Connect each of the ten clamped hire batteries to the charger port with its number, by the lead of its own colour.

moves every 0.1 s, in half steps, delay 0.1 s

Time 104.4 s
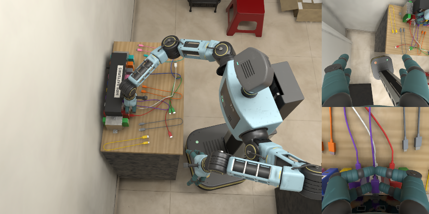C566 R456898427500600499495499400000t519493607i519506607m481513607r481486606e512832479 L530824324467593514500485599112t519566631i519434631m481434631r481566631e621758298

R502500500
R504492498t500504497i500494495m500493497r500506497
R506482496t500509494i500488490m500487492r500512492
R506474492500500500500t500508494m500487491r500513491
R508470490t500503498i500495497m500492495r500509495
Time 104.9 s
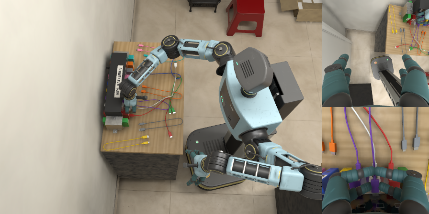C566 R457896426500600499495500400000t519494606i519505605m481512607r481486607e512831479 L529824324467593514500485599112t519566631i519434631m481434631r481566631e621758298

R508472488t500499500i500499500m500497498r500504498
R506478492t500496502i500504503m500501501r500499501
Ri500504502
R502494498
Rt500503499i500497498m500495497r500505497
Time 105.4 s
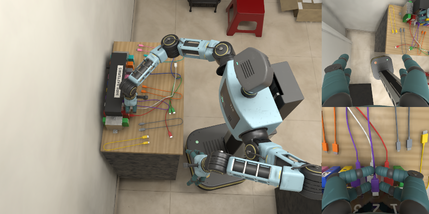C566 R458892424500600500495500400001t519490608i519508607m481514608r481484608e511830479 L530824324467593514500485599112t519566631i519434631m481434631r481566631e621758298

Rt500506496i500492494m500491493r500510493
Rt500507495i500491493m500490492r500511492
Rt500505496i500493495m500491493r500510493
Rt500502499i500497498m500494496r500506496
Rt500498501i500502501m500499499r500502499
Rt500497502i500504503m500501501r500499501
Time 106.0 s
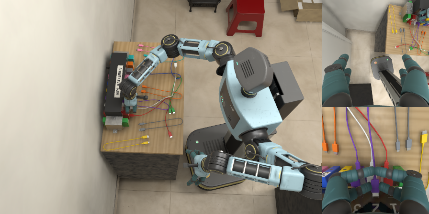C566 R458892424500600500495500400000t519493607i519506605m481513607r481486607e511830479 L530824324467593514500485599112t519566631i519434631m481434631r481566631e621758298

hold
Ri500502501m500499500r500501500
Rt500503498i500496497m500494496r500506496
Rt500506496i500491493m500490493r500510493
R500498502500502498500t500506496i500491494m500490493r500510493
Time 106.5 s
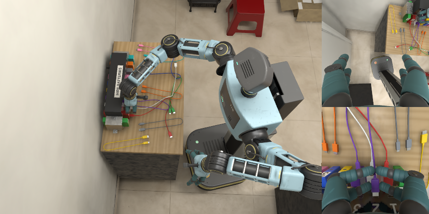C566 R458892424500600500495500400000t519493606i519506605m481513607r481486607e511830479 L530824324467593514500485599112t519566631i519434631m481434631r481566631e621758298

R496496500500504492500t500503498i500495497m500492495r500507495
R494496500500506490500t500499501i500501501m500498499r500502499
R492498500t500497502i500504503m500501501r500499501
R494498502i500504502
R494498500i500502501
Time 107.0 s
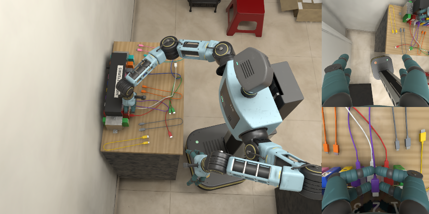C566 R456891424505600500492500400000t519491608i519508607m481515608r481485608e510830476 L530824324467593514500485599112t519566631i519434631m481434631r481566631e621758298

R494498500t500503499i500497498m500495497r500505497
R494498500t500506496i500492494m500490493r500509494
R496500502t500506495i500491493m500490492r500510492
Rt500503498i500495497m500492495r500508495
Rt500499501i500500501m500498499r500503499
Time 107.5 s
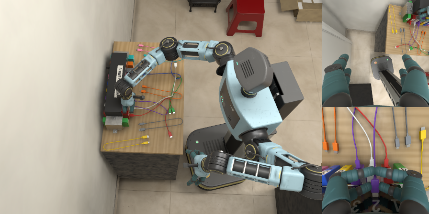C566 R455891424505600500492500400000t519494606i519505605m481513607r481486607e510830475 L530824324467593514500485599112t519566631i519434631m481434631r481566631e621758298

Rt500497502i500503502m500501500r500499500
Ri500503502
Ri500502501
Rt500503498i500497498m500495497r500505497
Rt500506496i500492494m500490494r500510494
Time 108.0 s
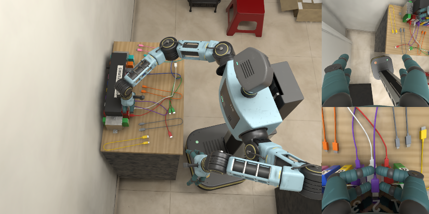C566 R455891424505600500492500400000t519492608i519507607m481514608r481485607e510830475 L530824324467593514500485599112t519566631i519434631m481434631r481566631e621758298

R500498500t500510492i500486488m500485488r500516488
R496498500t500510491i500486486m500483485r500517485
R494500500t500506495i500491492m500487490r500513490
R492500502t500502498i500495496m500491494r500509494
R488498502t500499500i500500499m500496497r500504497
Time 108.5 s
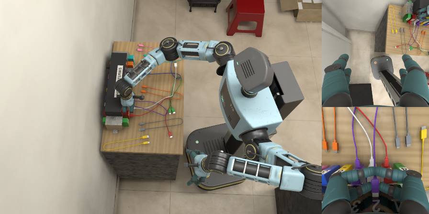C566 R454892424505600500492500400000t519494606i519505605m481513607r481487607e509830474 L530824324467593514500485599112t519566631i519434631m481434631r481566631e621758298

R488498502t500496502i500505502m500501500r500499500
R488498500t500496502i500505502r500499500
R492500500t500497502i500504502
R494498502t500503498i500496497m500493496r500507496
Rt500510493i500487490m500485489r500515489
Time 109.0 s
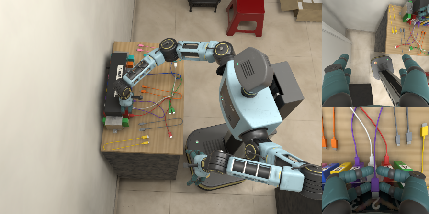C566 R452892424505600500493500400002t519491607i519509606m481514608r481485608e509830473 L530824324467593514500485599112t519566631i519434631m481434631r481566631e621758298

Rt500513489i500482484m500481483r500519483
Rt500509493i500487489m500483485r500518485
R496500502t500505496i500492494m500487490r500514490
Rt500502498i500497497m500491493r500510493
Rt500498501i500501501m500495497r500505497
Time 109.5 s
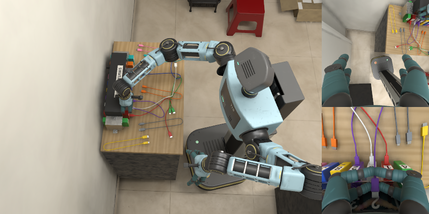C566 R452892424504600500493500400000t519494605i519504604m481512607r481486607e509830473 L530824324467593514500485599112t519566631i519434631m481434631r481566631e621758298

Rt500496502i500506503m500499500r500501500
R494500502t500495503i500506504m500501501r500499501
R492500502t500497501i500504502m500500499r500501499
Rt500505496i500493495m500490493r500510493
R490500502t500512491i500484486m500483486r500518486
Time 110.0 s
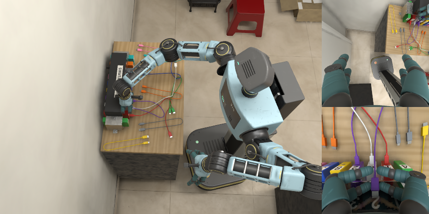C566 R452892424504600500494500400002t519490607i519508606m481513608r481485608e509830472 L530824324467593514500485599112t519566631i519434631m481434631r481566631e621758298

Rt500512490i500483484m500482483r500519483
Rt500507495i500490491m500484486r500516486
Rt500503498i500495496m500488491r500512491
Rt500500501i500499500m500493495r500508495
Rt500497502i500504502m500497498r500504498
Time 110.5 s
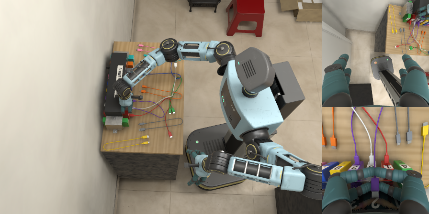C566 R452892424503600500494500400000t519493605i519505603m481512607r481486607e509830472 L530824324467593514500485599112t519566631i519434631m481434631r481566631e621758298

Rt500495503i500507504m500501500r500499500
Rm500501500
Rt500501499i500499499m500496497r500505497
R488500502t500509493i500488490m500487489r500514489
Rt500514488i500481481m500480481r500521481
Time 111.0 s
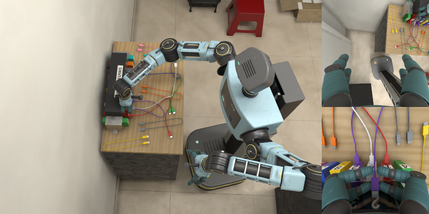C566 R452892424503600500494500400000t519492605i519506604m481513607r481486607e509830472 L530824324467593514500485599112t519566631i519434631m481434631r481566631e621758298

R486500502t500511491i500484486m500481482
Rt500506496i500491493m500485487r500516487
Rt500503498i500495497m500488491r500512491
R486500504t500500501i500499500m500492495r500508495
Rt500497502i500503502m500497498r500504498
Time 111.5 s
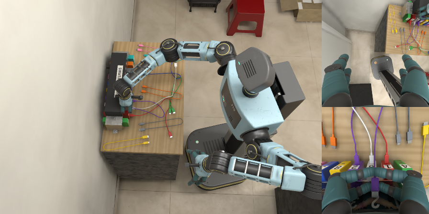C566 R452892424503600500494500400000t519493605i519504603m481512607r481486607e509830472 L531824324466593514500485599112t519566631i519434631m481434631r481566631e621758298

Rt500494503i500508504m500501501r500499501
hold
Rt500502499i500498499m500495496r500506496
Rt500510492i500487489m500486488r500515488
R484500502t500515487i500480481m500480481r500521480
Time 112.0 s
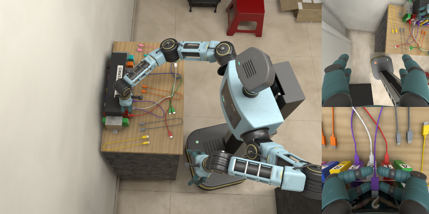C566 R452892424503600500494500400000t519493605i519506604m481512607r481486607e509830472 L531824324466593514500485599112t519566631i519434631m481434631r481566631e621758298

R482500502t500510491i500485486m500481482r500520481
R480500504t500506495i500491493m500484486r500517486
Rt500503497i500495496m500488490r500513490
Rt500501500i500499499m500492494r500509494
R480500504t500497502i500503502m500496497r500505497
Rt500495503i500507504m500501500r500501500
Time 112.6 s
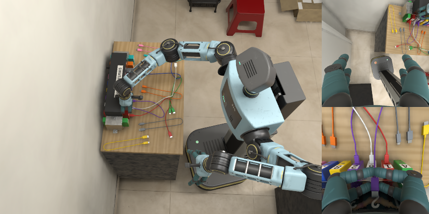C566 R452892424502600500494500400000t519493605i519505603m481512607r481486607e509830472 L531824324466593514500485599112t519566631i519434631m481434631r481566631e621758298

Rt500495503i500507504m500501500r500500501
Rt500499501i500502502m500498499r500503499
Rt500508495i500490493m500488492r500512491
Rt500514488i500482483m500482483r500520482
Rt500513490i500483484m500481482r500520481
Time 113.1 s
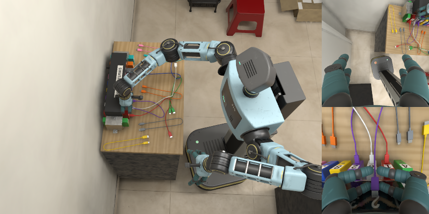C566 R452892424502600500494500400000t519493605i519505603m481512607r481486608e509830472 L531824324466593514500485599112t519566631i519434631m481434631r481566631e621758298

R478500504t500507495i500489492m500484486r500518485
R476502504t500504498i500494496m500487490r500514489
R474502503t500501500i500498499m500491494r500510493
Rt500498501i500502501m500495497r500506496
Rt500495503i500506504m500501500r500501500
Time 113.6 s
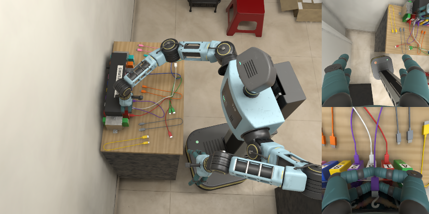C566 R451892424501600500494500400000t519493605i519505603m481512607r481486607e509830472 L532824324466593514500485599112t519566631i519434631m481434631r481566631e620758298

Rt500495503i500507504m500501501r500500501
Rt500498501i500502502m500499499r500502499
R474500503t500507494i500491493m500490492r500512491
Rt500513489i500482484m500482484r500519483
Rt500513489i500483483m500481481r500521480
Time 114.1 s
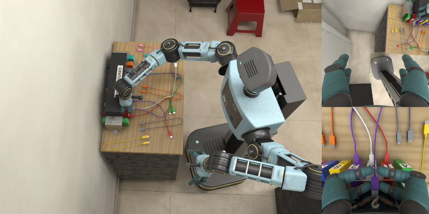C566 R451892424501600500495500400000t519493605i519505604m481512607r481486608e509830472 L531824324466593514500485599112t519566631i519434631m481434631r481566631e620758298

Rt500507495i500490492m500484486r500518485
Rt500504498i500494496m500488491r500514490
Rt500501500i500498499m500492494r500510493
R472500503t500498502i500502502m500496498r500505497
Rt500495503i500506504m500501501r500501500
R470502503t500495503i500507504m500502501r500500501
Rt500498501i500503502m500501500r500502499
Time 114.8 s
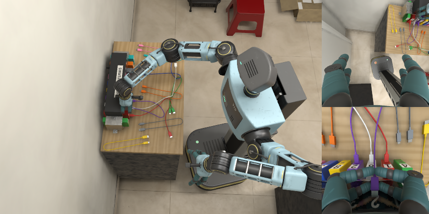C566 R451892424500600499495499400001t519490607i519508606m481513608r481485608e509830472 L532824324466593514500485599112t519566631i519434631m481434631r481566631e620758298

Rt500507495i500491493m500491493r500511492
Rt500513489i500483484m500483485r500519484
Rt500513489i500482483m500481482r500521481
Rt500508494i500489490m500484485r500519484
Rt500504497i500493495m500487489r500515488
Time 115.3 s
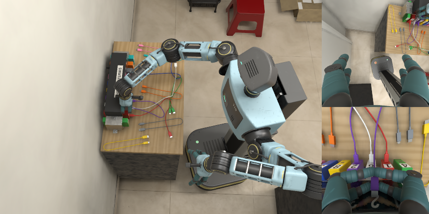C566 R451892424500600499495499400000t519494604i519504603m481511607r481486607e509830472 L532824324466593514500485599112t519566631i519434631m481434631r481566631e620757298

R474500503t500501499i500497498m500491493r500511492
R490498504t500498501i500502501m500495497r500507496
R508496502t500496503i500506504m500500499r500502499e498490506
R514496502t500495503i500507504m500502500r500500501
Rt500498501i500503502m500498499r500504498
Rt500507495i500491493m500488492r500513491
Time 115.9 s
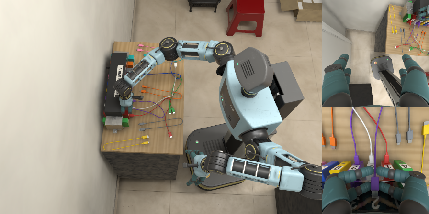C566 R452892424503600499494500400005t519489607i519510606m481514608r481485608e509829474 L529825324467593514499485599112t519566631i519434631m481434631r481566631e621758298

Rt500513489i500482483m500481483r500520482
Rt500512490i500483484m500480482r500520481
Rt500507495i500490492m500484485r500517485
Rt500504498i500495496m500487490r500513490
Rt500501500i500499499m500491494r500509493
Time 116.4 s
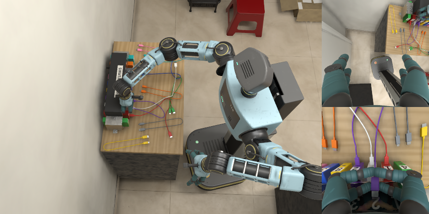C566 R453892424505600500492500400000t519494604i519504602m481512607r481487607e509829474 L530824324467593514500485599112t519566631i519434631m481434631r481566631e621758298

Rt500498502i500503502m500496498r500505497
Rt500495503i500507504m500501500r500501500
Rt500495503i500507504m500501500r500499500
Rt500501499i500499499m500494496r500506496
Rt500509493i500487490m500485488r500515488
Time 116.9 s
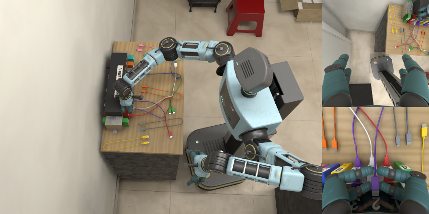C566 R453892424505600500492500400004t519489608i519510606m481514608r481485608e509829474 L530824324467593514500485599112t519566631i519434631m481434631r481566631e621758298

Rt500514487i500481481m500479480r500521480
Rt500510491i500485486m500481482r500520482
Rt500506496i500491494m500484487r500516487
Rt500503498i500495497m500488491r500512491
Rt500500501i500499500m500492495r500508495
Rt500497502i500504502m500496498r500504498
Rt500494503i500508504m500501500r500499500
Ri500507504m500501500
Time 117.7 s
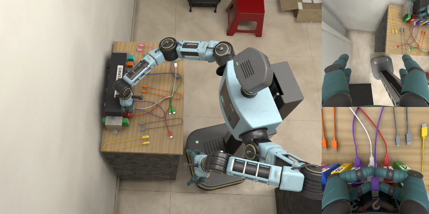C566 R453892424505600500492500400001t519491607i519507605m481514608r481485608e509829474 L530824324467593514500485599112t519566631i519434631m481434631r481566631e621758298

Rt500501500i500499500m500495497r500505497
Rt500510493i500488490m500486489r500515489
Rt500515487i500481481m500480481r500521481
Rt500511491i500484486
Rt500506496i500491494m500484487r500516487
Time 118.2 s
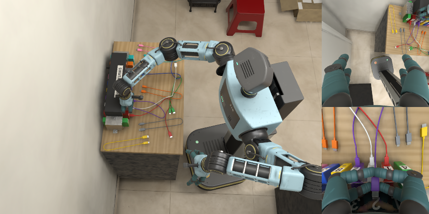C566 R453892424505600500492500400000t519494604i519504602m481513607r481487607e509829474 L530824324467593514500485599112t519566631i519434631m481434631r481566631e621758298

Rt500503498i500495497m500488491r500512491
Rt500499500i500499500m500492495r500508495
Rt500497502i500503502m500496498r500504498
Rt500494504i500508505m500501501r500499501
Rt500496503r500499500
Rt500501499i500499500m500495497r500505496
Rt500510492i500488490m500486489r500515488
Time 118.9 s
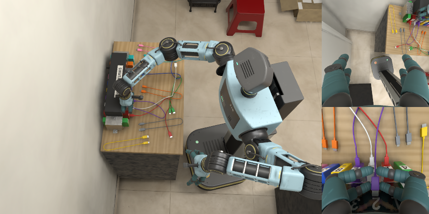C566 R453892424505600500492500400006t519488608i519510607m481514608r481485609e509829474 L530824324467593514500485599112t519566631i519434631m481434631r481566631e621758298

Rt500515487i500481481m500479481r500521481
Rt500511491i500485485
Rt500506496i500491493m500484486r500516487
R510500500t500502499i500495497m500488491r500512491
R524500498t500499501i500499500m500492495r500508495
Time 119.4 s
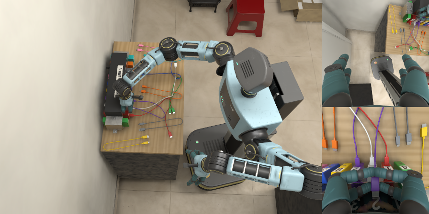C566 R453892424505600500492500400000t519494604i519504603m481513607r481487607e509829474 L530824324467593514500485599112t519566631i519434631m481434631r481566631e621758298

R544498491500494500500t500497502i500503502m500496498r500504498
R564496479500482500500t500494503i500508504m500501500r500499500
R577494466500466500500i500507504r500499500
R579494458500446502500t500499501i500502502m500498499r500502499
R575494451500430502500t500505498i500495497m500493496r500506496
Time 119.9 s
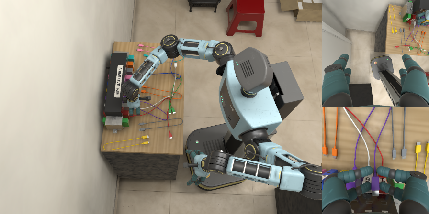C566 R466891419504600501510500400006t519488608i519511607m481515608r481485608e511830479 L530824324467593514500485599112t519566631i519434631m481434631r481566631e621758298

R569496451500420500500t500507496i500491495m500491494r500509494
R563500451500414500500t500506497m500492495r500508495
R557506451498412500500t500503499i500496498m500493495e492498482
R551512449498412502500t500499502i500501502m500498499r500502499
R545520449498412502500t500497502i500504503m500501500r500499500
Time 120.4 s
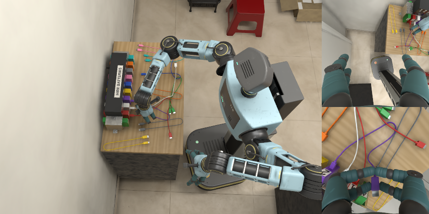C566 R479892408502600502567501426000t519493606i519506605m481513608r481486607e510830476 L530824324467593514500485599112t519566631i519434631m481434631r481566631e621758298

R541526447498412500500
R539532447498412500500t500499500i500501501m500498499r500502499
R535540447496414500500t500503498i500496498m500494496r500506497
R533548449496416500500t500505497i500493496m500492495r500507496
R529558455496424500500
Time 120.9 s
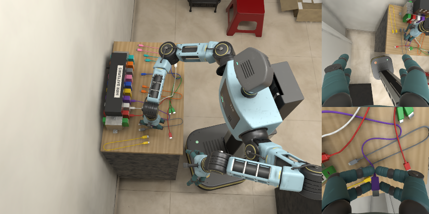C566 R487900397500600502598500482000t519493606i519506606m481514608r481486607e509833468 L530824324467593514500485599112t519566631i519434631m481434631r481566631e621758298

R525562464496438500500t500502500i500498499m500495497r500504498
R518560476498456500500t500498502i500503502m500501500r500499500
R512550486
R506540492
R504532496t500502499i500498499m500496498r500504498
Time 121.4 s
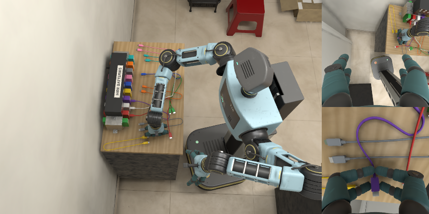C566 R490911391500600501599499512000t519492608i519508607m481515608r481484608e510838462 L530824324467593514500485599112t519566631i519434631m481434631r481566631e621758298

R504522500t500504497i500494496m500493496r500507496
R502512500t500504497i500494496m500492496r500507496
Ri500495497m500493496r500507496
Rt500503498i500495497
Rt500504498
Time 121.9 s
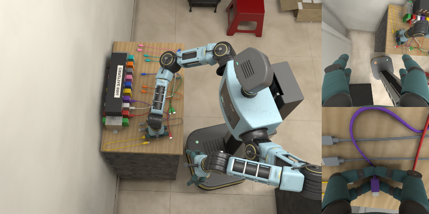C566 R490915390500600500599500512000t519494607i519505606m481513608r481486607e510839461 L530824324467593514500485599112t519566631i519434631m481434631r481566631e621758298

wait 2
Rt500500499i500499500m500496498r500504498
Rt500493501i500507502m500501500r500499500
Rt500488502i500513502m500505501r500496501
Rt500489502i500512502m500505501r500496501
Rt500491502m500505501r500496501
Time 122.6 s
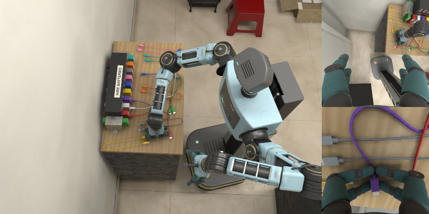C566 R490915390500600500599500512011t519486607i519513608m481516608r481484608e510839461 L530824324467593514500485599112t519566631i519434631m481434631r481566631e621758298

Rt500493502m500502501r500498501
hold
Rt500496502
hold
Rt500497502
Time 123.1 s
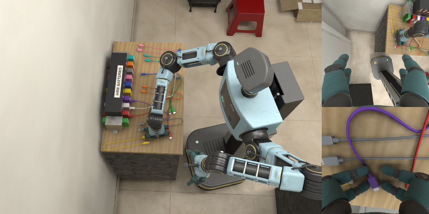C566 R490914390500600501599500512022t519480608i519518609m481519609r481481609e510839461 L530824324467593514500485599112t519566631i519434631m481434631r481566631e621758298

Rt500497503
R500500502t500498503
hold
hold
Rt500498502
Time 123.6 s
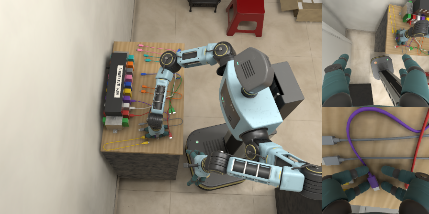C566 R490914390500600501599500512022t519481609i519518609m481519609r481481609e510839461 L530824324467593514500485599112t519566631i519434631m481434631r481566631e621758298

hold
Rt500498502
hold
R502494502t500499502
R502480502
R500460502498490500500t500501499i500498499m500498498r500502499
R500442500498472500500t500505497i500495498m500494497r500505498e486468508
R504436494500452500500t500503498i500498499m500498499r500502499
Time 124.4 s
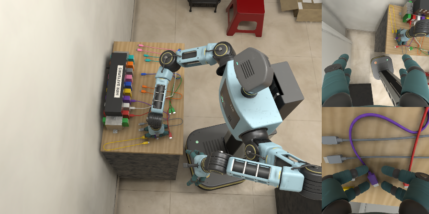C566 R490910390500600500599500516021t519481610i519518609m481518609r481482609e509837463 L530824324467593514500485599112t519566631i519434631m481434631r481566631e621758298

R504438488500438500500t500504498i500496498m500495498r500504498
R504454480500438500500t500500501i500502501m500501501r500499501
R505472474500454500500t500499501
R504486476500472500500i500502502
R504494484
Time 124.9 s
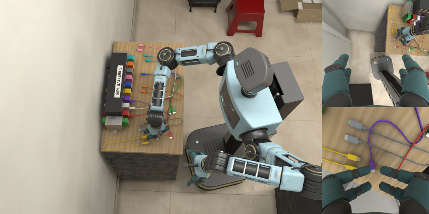C566 R491900387500600500586500552017t519483609i519517608m481516608r481484608e507832460 L530824324467593514500485599112t519566631i519434631m481434631r481566631e621758298

Rm500501501
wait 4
R500500502
hold
hold
hold
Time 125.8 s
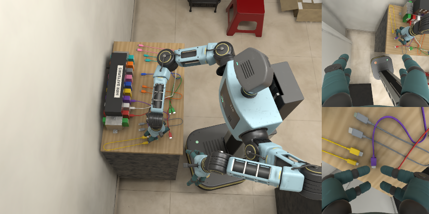C566 R491900385500600500584500555018t519483609i519517609m481517609r481483609e506832459 L530824324467593514500485599112t519566631i519434631m481434631r481566631e621758298

R494510510
R488524518
R477546528
R473560531500502500500
R477566528
R488560518
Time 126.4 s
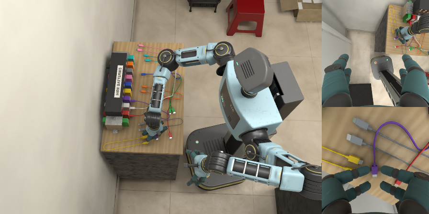C566 R487908389500600500584500554018t519483609i519517609m481517609r481483609e508835461 L530824324467593514500485599112t519566631i519434631m481434631r481566631e621758298

R496546508
R500530504
R502516502
hold
Rt500505500i500495500m500496500r500504500
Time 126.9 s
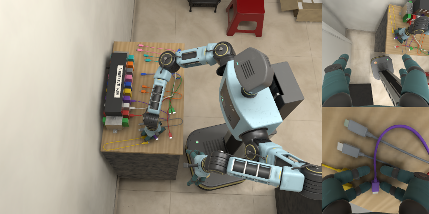C566 R485915391500600500584500554017t519483609i519516609m481517608r481483608e509837460 L530824324467593514500485599112t519566631i519434631m481434631r481566631e621758298

hold
Ri500496501m500496501r500504501
R502508502t500504501i500496501m500501501r500499501
Rt500504501i500496501
Rt500504501i500496501
